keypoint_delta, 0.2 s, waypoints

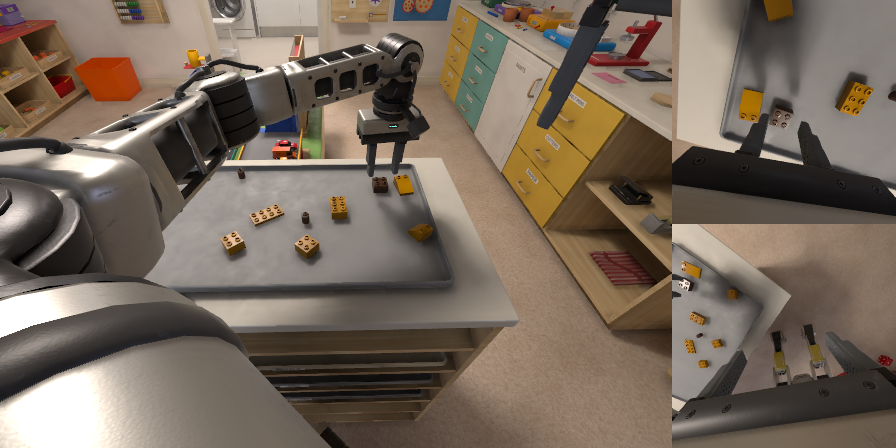R 228 112 202, 0 100 0, 76 0 -65, 110. L 98 361 513, 0 100 0, -99 0 -17, 41. Base. Head 40 46. Camera 429, 0 72 70, 100 0 0

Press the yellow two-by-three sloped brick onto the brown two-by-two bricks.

R500500500500500500500500500 L539508513502500502502500502 B500500500 E499500
